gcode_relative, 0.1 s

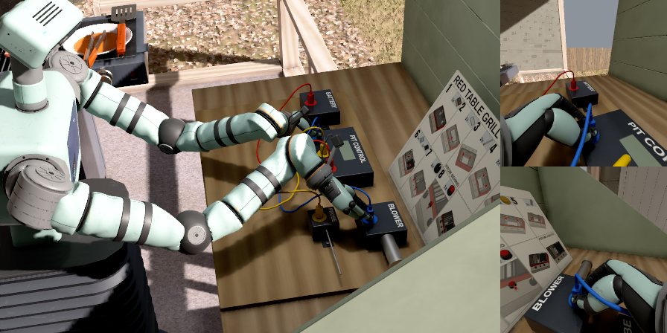R 714 -198 953, 72 0 -70, -2 -100 -1, 2, tips 15 30 104, 14 52 105, 6 37 53. L 670 125 955, 71 0 -70, 0 -100 0, 2, tips 17 -30 103, 13 -51 105, 6 -37 53. Base. Camera 392 -1287 1936, 6 80 -60, 99 -13 -8

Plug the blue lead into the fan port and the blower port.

T1 G91 G1 X0.0 Y0.0 Z0.0 A0.0 B0.0 C0.0 S0.0
T2 G91 G1 X0.0 Y0.0 Z0.0 A0.0 B0.0 C0.0 S0.0
